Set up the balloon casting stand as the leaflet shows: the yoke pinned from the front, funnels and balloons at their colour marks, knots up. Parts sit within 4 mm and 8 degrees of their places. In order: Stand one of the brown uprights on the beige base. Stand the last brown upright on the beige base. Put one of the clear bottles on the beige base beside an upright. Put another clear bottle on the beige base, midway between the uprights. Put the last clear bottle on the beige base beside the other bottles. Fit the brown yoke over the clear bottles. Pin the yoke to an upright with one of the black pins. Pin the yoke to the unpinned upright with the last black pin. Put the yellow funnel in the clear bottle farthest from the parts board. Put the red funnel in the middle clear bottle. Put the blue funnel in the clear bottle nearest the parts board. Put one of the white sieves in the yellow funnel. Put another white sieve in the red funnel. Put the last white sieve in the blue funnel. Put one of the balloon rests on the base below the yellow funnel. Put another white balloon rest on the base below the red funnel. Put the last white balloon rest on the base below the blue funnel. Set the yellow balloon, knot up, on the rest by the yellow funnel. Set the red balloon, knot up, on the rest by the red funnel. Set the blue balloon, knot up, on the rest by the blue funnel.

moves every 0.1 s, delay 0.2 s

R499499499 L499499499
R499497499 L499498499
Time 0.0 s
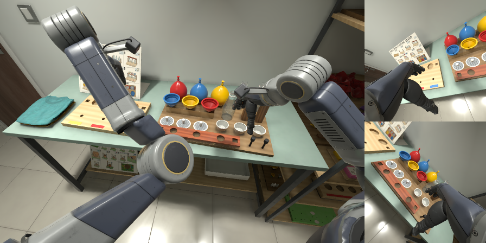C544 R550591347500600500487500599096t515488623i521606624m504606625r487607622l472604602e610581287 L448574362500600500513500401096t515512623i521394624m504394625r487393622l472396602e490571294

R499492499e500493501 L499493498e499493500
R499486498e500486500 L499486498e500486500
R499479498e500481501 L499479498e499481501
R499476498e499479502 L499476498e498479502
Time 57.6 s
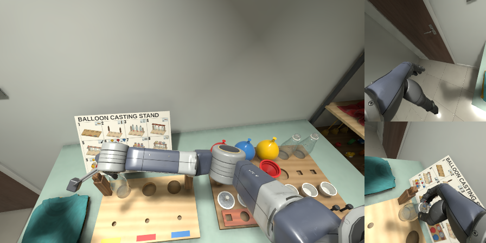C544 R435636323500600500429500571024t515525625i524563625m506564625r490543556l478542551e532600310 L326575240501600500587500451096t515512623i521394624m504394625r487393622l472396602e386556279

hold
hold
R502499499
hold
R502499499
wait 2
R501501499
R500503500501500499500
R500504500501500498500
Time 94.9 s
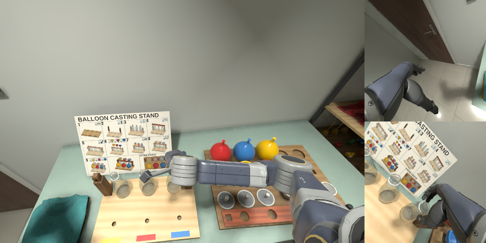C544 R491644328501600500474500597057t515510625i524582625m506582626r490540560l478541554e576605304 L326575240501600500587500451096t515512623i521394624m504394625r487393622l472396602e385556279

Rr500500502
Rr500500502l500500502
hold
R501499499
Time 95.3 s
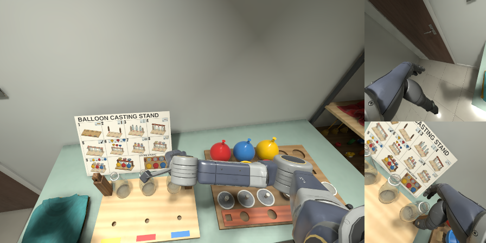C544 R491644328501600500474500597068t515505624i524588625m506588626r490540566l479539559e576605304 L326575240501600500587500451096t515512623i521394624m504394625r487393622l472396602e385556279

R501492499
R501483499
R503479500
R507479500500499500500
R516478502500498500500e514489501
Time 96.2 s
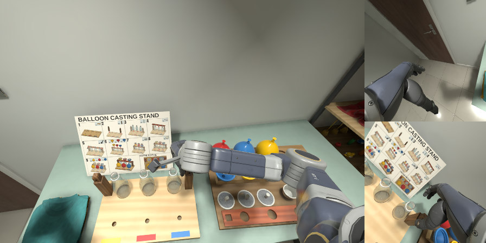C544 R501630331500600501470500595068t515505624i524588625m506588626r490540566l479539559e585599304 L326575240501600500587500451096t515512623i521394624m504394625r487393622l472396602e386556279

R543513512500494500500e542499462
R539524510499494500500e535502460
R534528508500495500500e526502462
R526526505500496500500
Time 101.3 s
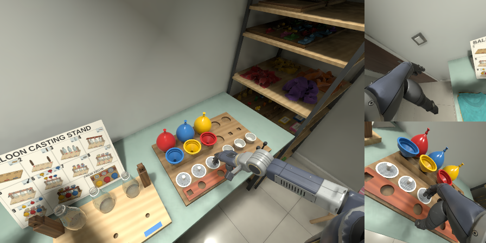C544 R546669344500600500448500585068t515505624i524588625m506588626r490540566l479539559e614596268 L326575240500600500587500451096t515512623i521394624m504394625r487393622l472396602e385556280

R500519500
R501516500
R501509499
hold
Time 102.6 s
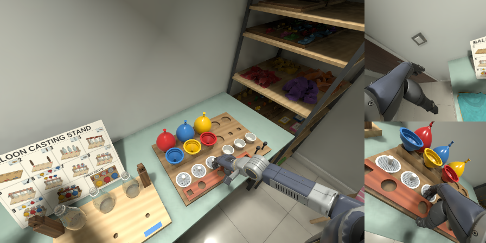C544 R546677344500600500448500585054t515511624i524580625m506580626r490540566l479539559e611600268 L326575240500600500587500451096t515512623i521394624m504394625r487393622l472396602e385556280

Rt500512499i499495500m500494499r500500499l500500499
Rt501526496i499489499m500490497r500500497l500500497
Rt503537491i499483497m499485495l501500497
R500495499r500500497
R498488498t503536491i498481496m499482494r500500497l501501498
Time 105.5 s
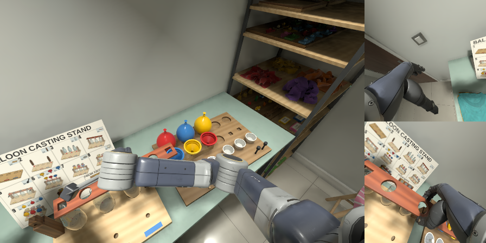C544 R444622313500600502447498585050t515513624i523578625m506578625r490543556l478542551e529604306 L326575240500600500587500451096t515512623i521394624m504394625r487393622l472396602e386556280

R459512492e467489490
R468513494500500500500
R478513496
R487512498
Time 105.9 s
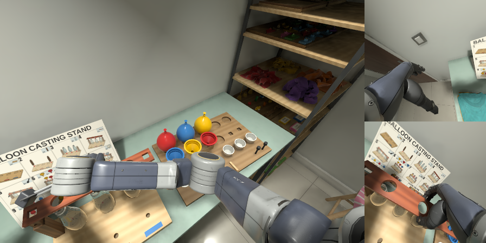C544 R426627310501600500447501585050t515513624i523578625m506578625r490543556l478542551e514599302 L326575240500600500587500451096t515512623i521394624m504394625r487393622l472396602e386556280

R494510499
R499509500
R501507499
R502505499
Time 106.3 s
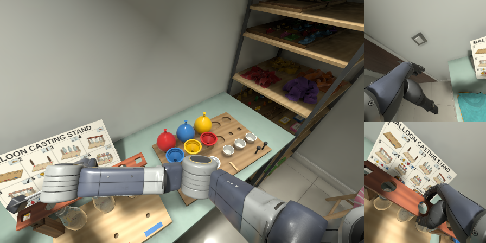C544 R421632310501600500447500585050t515513624i523578625m506578625r490543556l478542551e511599300 L327575240500600500587500451096t515512623i521394624m504394625r487393622l472396602e386556280

hold
hold
hold
hold
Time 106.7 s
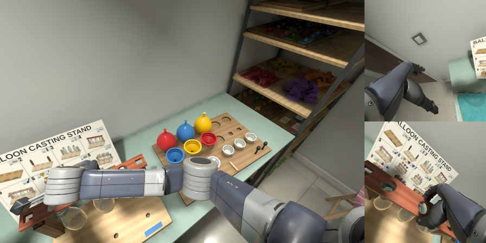C544 R421633310500600500447500585050t515513624i523578625m506578625r490543556l478542551e512600300 L326575240501600500587500451096t515512623i521394624m504394625r487393622l472396602e386556280

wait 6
R501501499500500501500
R501503499
R502504499499500502500
R502504499
R502505499
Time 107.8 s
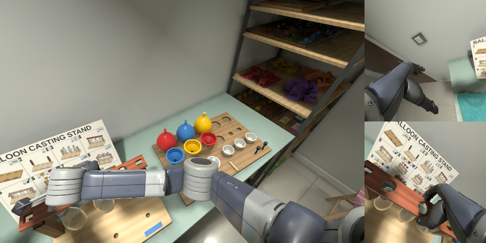C544 R421635310499600499447500585050t515513624i523578625m506578625r490543556l478542551e513601300 L327575240501600500587500451096t515512623i521394624m504394625r487393622l472396602e386556280

R502505499
R501505499
R501504499
R501504499
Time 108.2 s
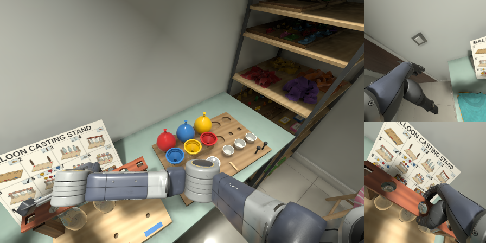C544 R421637310498600499447500585050t515513624i523578625m506578625r490543556l478542551e513602299 L326575240501600500587500451096t515512623i521394624m504394625r487393622l472396602e386556280

R502505499
R502505499
R501505499
R501505499
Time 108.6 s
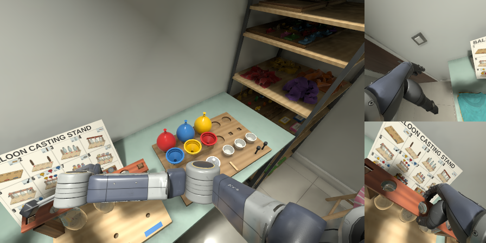C544 R421640309498600499447500585050t515513624i523578625m506578625r490543556l478542551e514603299 L326575240501600500587500451096t515512623i521394624m504394625r487393622l472396602e386556280

R501505499
R501504500
R501504499
R501504499
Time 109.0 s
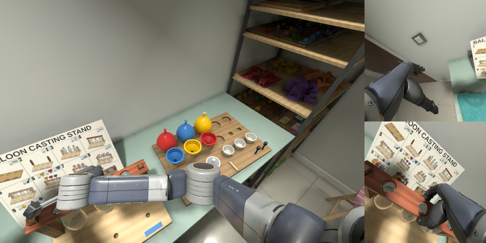C544 R421642310498600499447500585050t515513624i523578625m506578625r490543556l478542551e514604298 L326575240501600500587500451096t515512623i521394624m504394625r487393622l472396602e386556280

R501505499
R501505499
R502503499
R502501499
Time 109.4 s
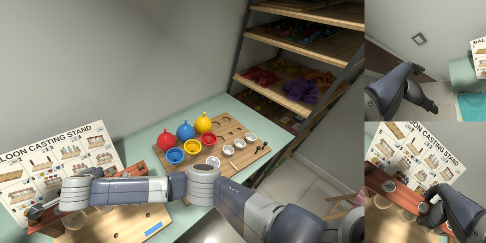C544 R421645310498600499447500585050t515513624i523578625m506578625r490543556l478542551e515605298 L326575240501600500587500451096t515512623i521394624m504394625r487393622l472396602e386556280

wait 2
Rt501519497i500491498m500491498
Rt500499500i500499500m500499500
Rt500499500i500502500m500501500
Rt500498500i500503500m500503500
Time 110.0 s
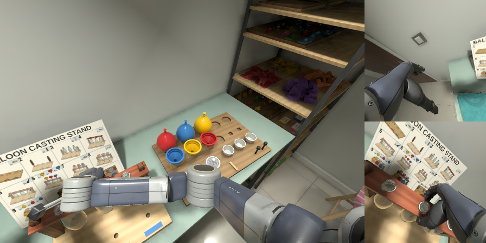C544 R421645310498600499447500585052t515512624i523578625m506578625r490543556l478542551e515605298 L326575240501600500587500451096t515512623i521394624m504394625r487393622l472396602e386556280

Rt500498500i500504500m500504500
Rt500493500i500507500m500508500r500499502l500499501
Rt500492500i500508500m500508500r501496503l501497503
Rt500495500r500499505l500499504
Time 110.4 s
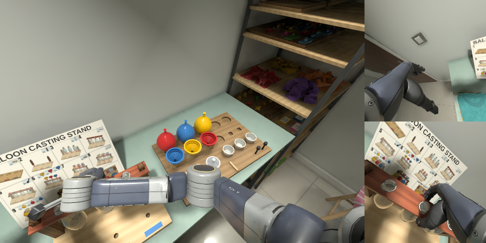C544 R421645310498600499447500585061t515508624i523584625m506584625r490543556l478542551e515605298 L326575240501600500587500451096t515512623i521394624m504394625r487393622l472396602e386556280

Rt500499500r500499503l500499503
Rt500501500r500501505l501499506
hold
Rr500501503
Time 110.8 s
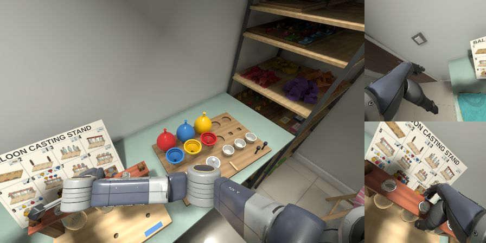C544 R421645310498600499447500585071t515503624i523589625m506589625r490541561l478539556e515605298 L326575240501600500587500451096t515512623i521394624m504394625r487393622l472396602e386556280

R501495499r500500502
R501489499
R501482499r500499501e498491506
R502477499r500499501
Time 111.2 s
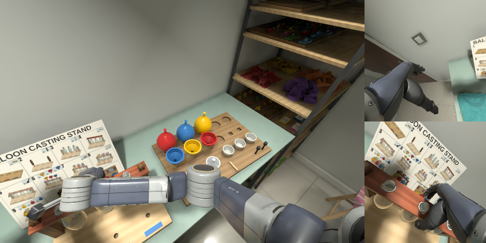C544 R421643310498600499447500585070t515504624i523589625m506589625r490541565l479539559e514605298 L326575240501600500587500451096t515512623i521394624m504394625r487393622l472396602e386556280

R502477500
R501482499
R501488499
R501495499500499500500
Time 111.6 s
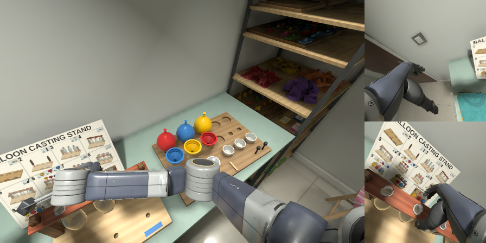C544 R421634310498600499447500585070t515504624i523589625m506589625r490540566l479539559e513601300 L326575240501600500587500451096t515512623i521394624m504394625r487393622l472396602e386556280

hold
hold
hold
Ri500501500m500499500
Rt500496501i498505501m499487496
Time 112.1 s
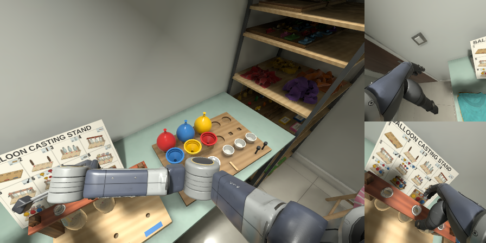C544 R421633310498600499446500584070t515504624i523589625m506589625r490540566l479539559e513601300 L326575240501600500587500451096t515512623i521394624m504394625r487393622l472396602e386556280

Rt500491500i495511500m499466481
Rt501487499i494511499m500461463
Rt500488498i494510498m501471460
Rm501489474
Rt500497499
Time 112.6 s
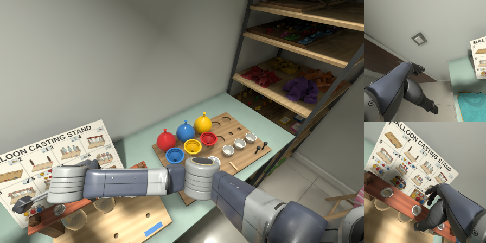C544 R421633310498600499446500584068t515492624i518601625m505549596r490540566l479539559e513601300 L326575240501600500587500451096t515512623i521394624m504394625r487393622l472396602e386556280

Rm500499494
Rm500500495
R507498501t500513502i500492502m500500497
R516497504501500499500t500517502i500489502
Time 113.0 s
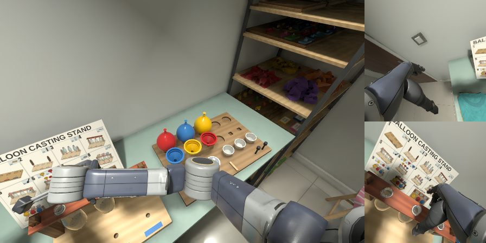C544 R421633310498600499446500584072t515488623i515606624m506543576r490540566l479539559e513601300 L326575240501600500587500451096t515512623i521394624m504394625r487393622l472396602e386556280

R527495509501500498500t500515501i500488501
R539493513502500497500t500510500i500489500
R546493516502499497500t500511500i500489500e533507512
R549493517502499495500t500513500i500489500e535505511
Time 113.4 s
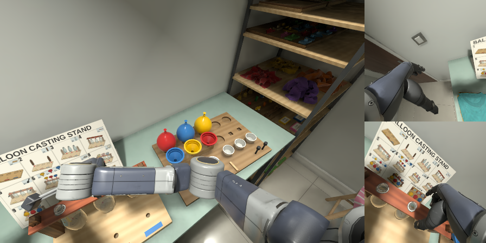C544 R430632313500600500446500584049t515505625i515592626m506544575r490540566l479539559e521604303 L327575240501600500587500451096t515512623i521394624m504394625r487393622l472396602e386556280

R550493518501499494500t500511500i500489500e534504509
R550495518499498493500t500509500i500489500e535504507
R551497518497498493500t500500499i500497500e535504505
R551498518496499493500t501512497i501487497m500500498r500500498l500501499e535504503
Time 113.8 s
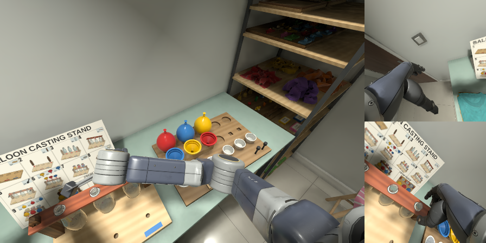C544 R451629321507600502445502584028t515518625i515578626m506544575r490540566l479539559e537606307 L326575240501600500587500451096t515512623i521394624m504394625r487393622l472396602e386556280

R551499518495498494500t500503500i500495500m501500500r499500500l500501500e534503500
R551500519494498494500t501509499i501489498m500500499r500500499l500500499e535503498
R551501519495498495500t499497501i499502501m500500501r500500501l500500501e535504495
R550502518495498497500e535505492
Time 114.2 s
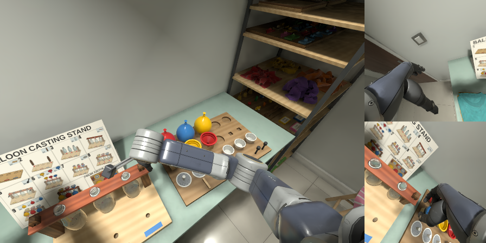C544 R474629329516599496443512581016t515525624i516568625m507543574r490540565l479539559e553609307 L326575240501600500587500451096t515512623i521394624m504394625r487393622l472396602e386556279

R551503518496498498500e535505489
R551503518498498498500e535505486
R551504518500498499500e533505482
R551505518501498499500e532506479
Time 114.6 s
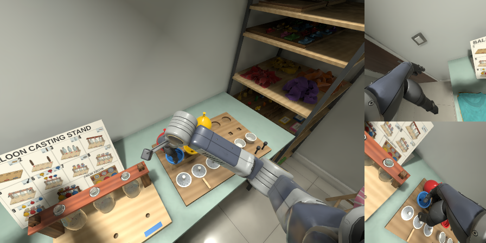C544 R496630337521597490441520579018t515523624i515570625m506543574r490540566l479539560e569611301 L326575240501600500587500451096t515512623i521394624m504394625r487393622l472396602e385556279

R551505517503498499500e530507476
R551506517506498499500e528508472
R551507516509498498500e525509469
R550507515511498497500e521509467
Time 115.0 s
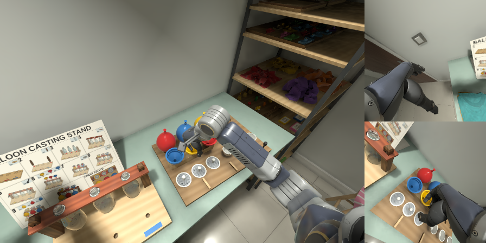C544 R518632345522597494439518577019t515523624i515570625m506543574r490540566l479539560e583614290 L326575240501600500587500451096t515512623i521394624m504394625r487393622l472396602e385556279

R550509515512498496500e517509465
R550510516513498494500e513509464
R549512515513499493500e509510464
R548514515513499492500e505509465
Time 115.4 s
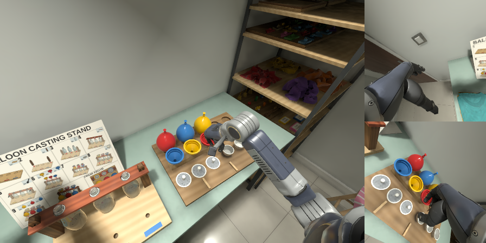C544 R540636353527596511437509577019t515523624i515570625m506543574r490540566l479539560e590619275 L326575240501600500587500451096t515512623i521394624m504394625r487393622l472396602e385556279

R548516515513499491500e503508467
R547517515513499490500
R547518515512499490500
R547519515510498490500
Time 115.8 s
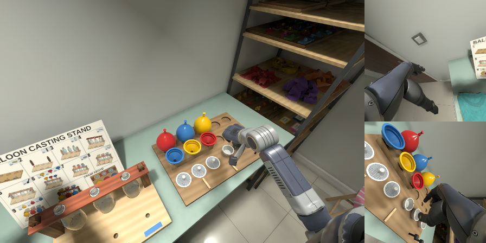C544 R561642361538587530437501577019t515523624i515570625m506544574r490540566l479539560e592622260 L326575240501600500587500451096t515512623i521394624m504394625r487393622l472396602e385556280

R547520515508499491500
R546521515507499493500
R541520514505499495500
R535517511503499496500e513490502
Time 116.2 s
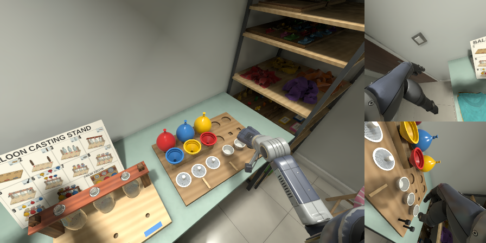C544 R582651368549576542435500576019t515523624i515570625m506544574r490540566l479539560e593622254 L326575240501600500587500451096t515512623i521394624m504394625r487393622l472396602e385556280

R526514508502499497500e511491504
R518511506502500498500e507494503
R511508503
R506507501
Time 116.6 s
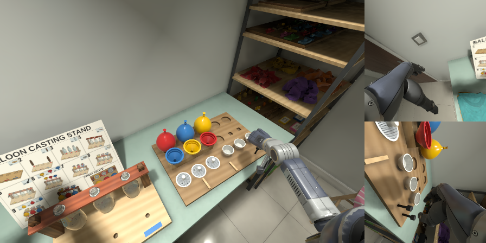C544 R596658373553571546434500575019t515523624i515570625m506544574r490540566l479539560e598618255 L326575240500600500587500451096t515512623i521394624m504394625r487393622l472396602e385556280

R502506500
R500505499
R500503499
hold
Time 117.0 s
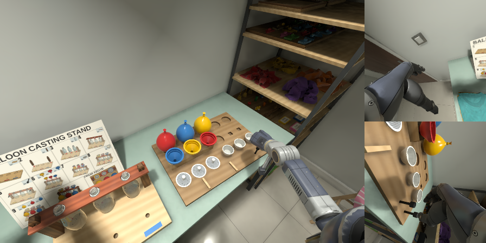C544 R598661374553571546434500575019t515523624i515570625m506544574r490540566l479539560e598618256 L326575240500600500587500451096t515512623i521394624m504394625r487393622l472396602e385556280

hold
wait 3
R501508499
R501515499
R500517499
